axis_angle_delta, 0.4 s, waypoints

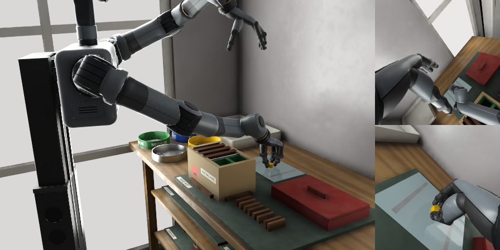R 703 74 47, 4 2 -100, 88 47 5, 16, tips 17 29 124, 25 60 125, 6 61 125, -13 40 67. L 580 -9 519, 0 0 -100, -100 0 0, 96, tips 17 13 122, 29 -106 123, 6 -107 125, -18 -107 121. Base. Camera 218 -1350 659, 11 95 -29, 99 -12 -4

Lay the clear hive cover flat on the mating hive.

right position: 0.0 0.0 1.4; gripper: 0.0; thumb: 0.3 2.9 -1.2; index: -0.1 -1.4 -0.6; middle: 0.0 -1.3 -0.7; ring: 0.0 0.0 -0.5
left position: 0.0 0.0 0.0
base: 0.0 0.0 0.0
